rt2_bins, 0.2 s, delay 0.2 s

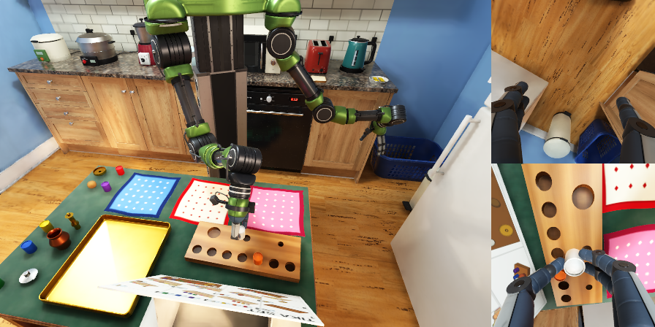R 641 -143 910, -1 0 -100, -85 52 1, 21, tips 0 -20 145, 12 17 146, -12 20 146. L 253 740 772, 0 0 -100, -100 0 0, 126, tips 0 75 145, 12 -74 147, -12 -74 147. Base. Camera 1066 -264 1534, -74 25 -63, 32 95 0

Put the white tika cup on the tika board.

0 154 153 125 128 129 135 242 128 128 128 128 128 128 128 128 128 128 128 128 128 128 128 0 128 128 128 128 128 128 128 128 128 128 128 128
